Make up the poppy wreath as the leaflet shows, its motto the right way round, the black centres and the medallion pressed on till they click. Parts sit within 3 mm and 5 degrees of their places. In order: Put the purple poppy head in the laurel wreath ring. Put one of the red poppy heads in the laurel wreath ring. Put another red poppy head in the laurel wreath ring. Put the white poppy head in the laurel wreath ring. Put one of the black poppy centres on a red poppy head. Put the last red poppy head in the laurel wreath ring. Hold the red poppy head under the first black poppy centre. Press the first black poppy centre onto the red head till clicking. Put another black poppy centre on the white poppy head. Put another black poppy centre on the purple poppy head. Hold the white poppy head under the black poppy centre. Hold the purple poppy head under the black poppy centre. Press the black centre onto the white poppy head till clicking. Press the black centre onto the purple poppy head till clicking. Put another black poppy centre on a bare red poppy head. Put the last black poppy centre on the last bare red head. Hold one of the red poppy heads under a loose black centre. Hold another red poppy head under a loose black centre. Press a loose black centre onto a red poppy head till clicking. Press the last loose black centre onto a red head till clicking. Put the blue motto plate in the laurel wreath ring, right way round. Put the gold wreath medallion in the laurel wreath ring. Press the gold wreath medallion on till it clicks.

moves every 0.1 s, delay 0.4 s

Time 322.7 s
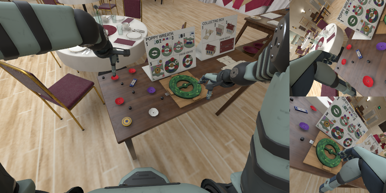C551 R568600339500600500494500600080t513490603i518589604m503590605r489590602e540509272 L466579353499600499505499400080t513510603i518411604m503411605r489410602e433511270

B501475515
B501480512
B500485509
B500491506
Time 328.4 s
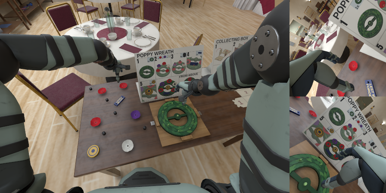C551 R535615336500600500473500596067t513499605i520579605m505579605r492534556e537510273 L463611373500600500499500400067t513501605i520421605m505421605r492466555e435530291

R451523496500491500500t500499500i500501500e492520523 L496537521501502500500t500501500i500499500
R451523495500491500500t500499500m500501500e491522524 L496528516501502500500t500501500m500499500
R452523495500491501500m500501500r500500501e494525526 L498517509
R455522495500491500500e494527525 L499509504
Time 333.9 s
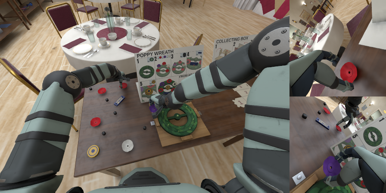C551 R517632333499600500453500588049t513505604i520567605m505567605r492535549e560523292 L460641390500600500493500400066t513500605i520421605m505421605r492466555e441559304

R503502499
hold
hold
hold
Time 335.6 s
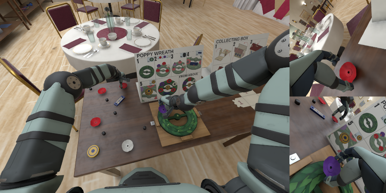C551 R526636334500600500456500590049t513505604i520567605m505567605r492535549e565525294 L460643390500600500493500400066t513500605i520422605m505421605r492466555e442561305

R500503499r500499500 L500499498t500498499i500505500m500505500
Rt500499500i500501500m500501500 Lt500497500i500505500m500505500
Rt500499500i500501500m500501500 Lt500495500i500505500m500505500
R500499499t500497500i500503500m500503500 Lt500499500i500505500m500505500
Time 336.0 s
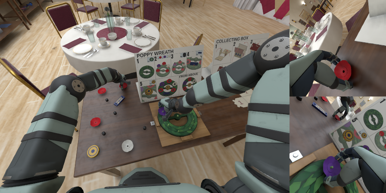C552 R526640333500600500456500590051t513504604i520568605m505568605r492535549e565529296 L460647390500600500493500400057t513497605i519428605m505428605r492466555e442564305

Rt500494500i500508500m500509500r500500502 Lt500495500i500501500m500501500
Rt500494500i500509500m500510500r500499504 Lt500491500i500502500m500502499r500500498
Rt500497500r500499505 Lt500489500
R500499499t500501500r500500504 L499498498i500503500m500503499r500500497
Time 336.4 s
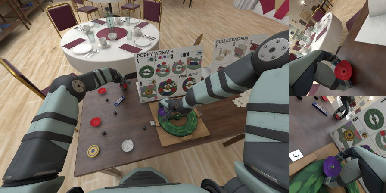C551 R526641334500600500456500590055t513502604i520571605m505570605r492534549e564529296 L460647390500600500493500400052t513497604i520433605m505432605r492466555e442564305

R500497499r500500503 L499494498i500504500m500504500
R500493499 L501489497t500492500r500500498
R500489499 L506485486i499505499r500500498
R502485499r500500501 L512484473
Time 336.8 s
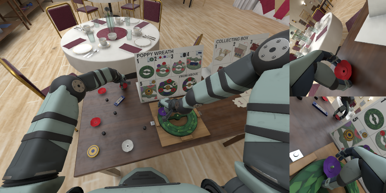C551 R526641334500600500456500590068t513498604i520578605m505579605r492534553e565529296 L460647390500600500493500400050t513494604i520431606m505431605r492466553e442564305

R513484501500503500500 L517483462t501492500r500500498
R527484505500507500500e522493487 L521482455
R540485509500509501500e530495485 L523483452
R550486512500511501500e531495483 L524485451i500504500m500504499r500499499
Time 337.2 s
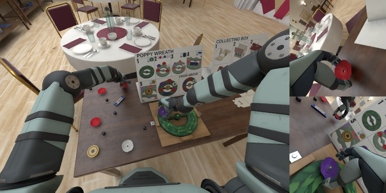C552 R526637334500600500456500590066t513500604i520579605m505579605r492534555e565526293 L463642385500600500493500400050t513495604i520432605m505432606r492466551e440555303

R554487512500512500500e528497483 L524487451
R553489512500512499500e526499484 L525489452500501500500
R553491512500512499500e523502486 L531490457500504500500
R554492512500512500500 L538491465499508500500t500492500r500499499
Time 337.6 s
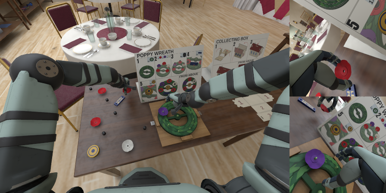C551 R541630338499600500468500595066t513500604i520579605m505579605r492534556e577523287 L472635366500600501493501400050t513495604i520432605m505432606r492466550e439540298

R554493513500512500500 L545493478499512500500
R554495513500512500500 L550495491500516500500
R553497512500512499500 L551496501500518500500
R552499512500511499500 L550497506499519500500e521514507
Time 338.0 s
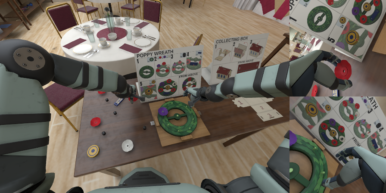C551 R564626344499600500485500599066t513500604i520579605m505579605r492534556e588523280 L486630348500600501487501401050t513495604i520432605m505432605r492465549e444532293

R545500510500510500500 L550498508500519500500
R535502507500508500500 L551499509500518499500
R523503504500506499500 L553502505500513499500
R513502502 L551506501500508500500
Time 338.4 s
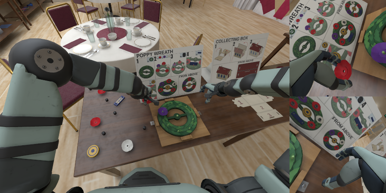C551 R587625351500600500502500600066t513500604i520579605m505579605r492534556e594526277 L507629347499600500462500407050t513495604i520432605m505432605r492465548e454534294

L544510498e532528502
R500499499500501500500 L534511497e521530504
R498499499 L521509497e513524503
L511505498e508516502
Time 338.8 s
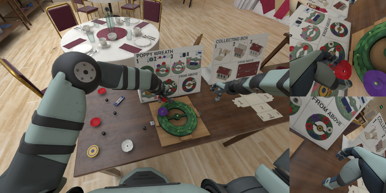C551 R599627353500600500511500599066t513500604i520579605m505579605r492534556e596529278 L532631350499600499444499417050t513495604i520432605m505432605r492465548e468542295

L504501498501500499500e504507501
hold
hold
hold
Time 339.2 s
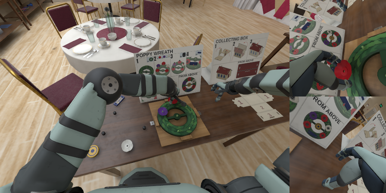C551 R599627353500600500512500599066t513500604i520579605m505579605r492534556e596529278 L541634350499600499444499417050t513495604i520432605m505432605r492465548e474552297

hold
hold
L498499500
L497500500
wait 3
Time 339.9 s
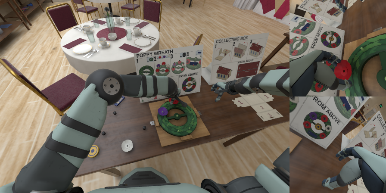C551 R599627354500600500512500599066t513500604i520579605m505579605r492534556e596529278 L541634349500600500444500417050t513495604i520432605m505432605r492465548e474552297

L497501497
L495503496
L496504497
L498506498e499510504
L499508499e500512504
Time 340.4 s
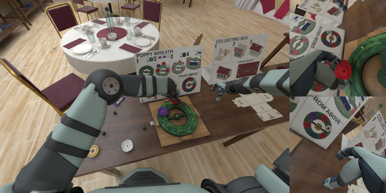C551 R599627354500600500512500599066t513500604i520579605m505579605r492534556e596529278 L541635350500600500444500417050t513495604i520432605m505432605r492465548e474552297

L498510499t500494500i499503500m500503500e500513504
L499509498t500498500i500501500m500501500e500511503
L499506499t500501500i500499500m500499500e500512504
L499502499e500509503
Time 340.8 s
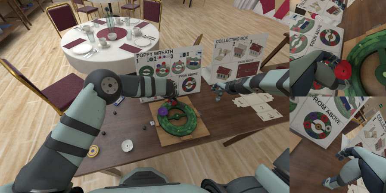C551 R599627354500600500512500599066t513500604i520579605m505579605r492534556e596529278 L540637349500600500444500417050t513495604i520432605m505432605r492465548e472554298

L499500499500499500500t500501500i500499500m500499500e500506501
Lt500501500i500499500m500499500e501505501
Lt500503500i500497500m500497500
Lt500506500i500492500m500492500r500501502
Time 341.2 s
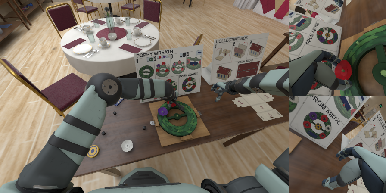C551 R599627354500600500512500599066t513500604i520579605m505579605r492534556e596529278 L540641349500600500444500417053t513496604i520431605m505431605r492465548e471558300

Li500491500m500491500r500501504
Lt500503500r500502505
R498499499500499500500 Lt500499500r500501505
R496498497501497500500 L499496499
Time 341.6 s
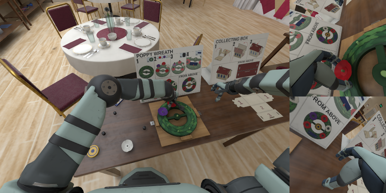C551 R599627354500600500512500599066t513500604i520579605m505579605r492534556e596529278 L540641349500600500445500417056t513498604i520429605m505429605r492465548e471559300

R492497495501495499500 L499493499r500500502
R486496492500491499500 L499488498
R481496489500486500500 L496485497r500500501
R477497487500483500500 L485485495500498500500
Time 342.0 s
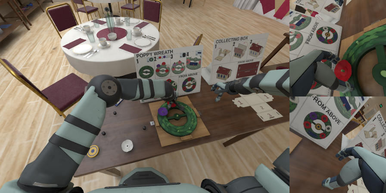C551 R598627354499600500511500599066t513500604i520579605m505579605r492534556e597529278 L540641349500600500445500417068t513501604i520421605m505421605r492467554e471558300

R474498485500482500500 L471487492500496500500i500501500m500501500
R472498485500482500500 L457490489500495500500
R471498485500482500500 L448494488500494500500
R471499485500482500500e502500497 L445497489500493500500e457488502
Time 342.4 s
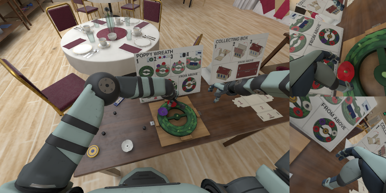C551 R592626350500600500495500600066t513500604i520579605m505579605r492534556e597527275 L539636349500600500445500417067t513501604i520421605m505421605r492466555e468554300

R471499484500482500500 L444499490500492500500e456492500
R470500483500482500500 L444501493500492500500e457493497
R469501483500482500500 L444502497500493501500e458496495
R467501483500482500500 L444502502499494501500
